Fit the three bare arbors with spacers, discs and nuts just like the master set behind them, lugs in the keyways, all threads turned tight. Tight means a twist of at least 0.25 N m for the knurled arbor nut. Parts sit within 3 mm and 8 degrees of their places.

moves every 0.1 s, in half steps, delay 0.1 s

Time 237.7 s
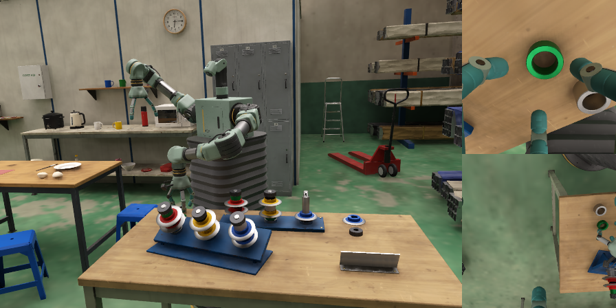C512 R381549719500600500570500428142t500418647i571541647m429541647e379495789 L438649643501600500403501526066t500541647i536480647m465479647e497571607

L497522503
hold
hold
hold
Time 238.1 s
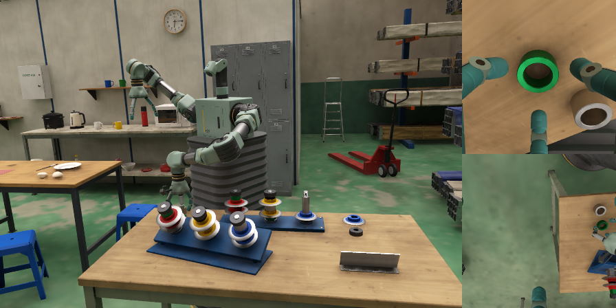C512 R381549719500600500570500428142t500418647i571541647m429541647e379495789 L437653644500600500403500526066t500541647i536480647m465479647e494575609

hold
hold
L504498499
L506498497
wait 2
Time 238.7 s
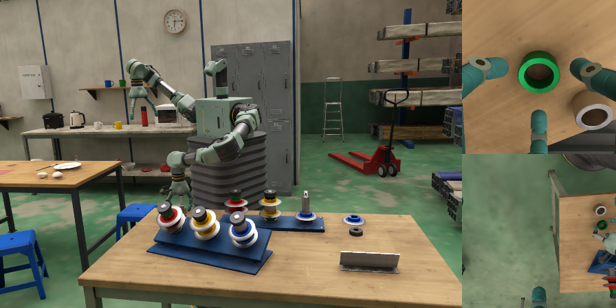C512 R381549719500600500570500428142t500418647i571541647m429541647e379496789 L437653644500600500403500526066t500541647i536480647m465479647e495575609

hold
hold
L501508501
L501518501
L500528503
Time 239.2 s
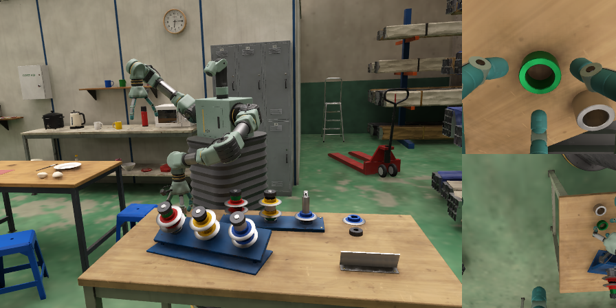C512 R381549719500600500570500428142t500418647i571541647m429541647e379495789 L437654643500600500403500526066t500541647i536480647m465479647e495576608

L501528501t500495500i496502500m504502500
L501524501t500487500i489506500m511506500
L501514499t500487500i489506500
L501506501t500492500
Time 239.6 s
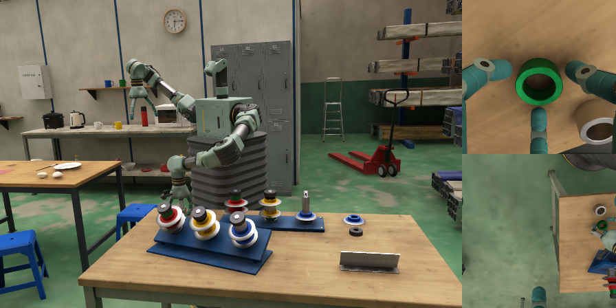C512 R381549719500600500570500428142t500418647i571541647m429541647e379495789 L437659644500600500403500526052t500533647i530483647m470482647e495579609

Lt500492497i490505496m510506496
Lt500485493i481511491m519511491
Lt500479490i474515486m525515486
Lt500478490i473515485m527515485
